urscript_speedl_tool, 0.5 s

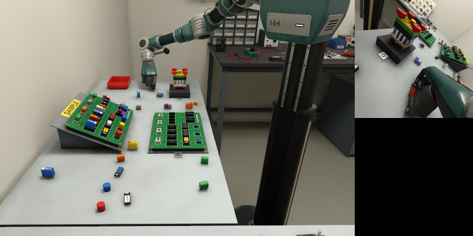R -121 455 1285, 0 100 0, 19 0 -98, 20, tips 16 21 107, 17 68 108, 7 43 74, -10 40 66, -22 39 59. Base. Camera 456, 0 44 90, 100 -1 0

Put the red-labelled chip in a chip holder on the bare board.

speedl(in_tool([0.000, 0.003, -0.027, 0.00, 0.00, 0.00]), a=5)
rq_move(245)
set_thumb([0.000, 0.007, -0.002])
set_index([0.002, -0.009, -0.004])
set_middle([0.000, 0.000, -0.012])
set_ring([0.000, 0.000, -0.008])
set_little([0.001, 0.001, -0.006])
set_base([0.000, 0.000, 0.000])
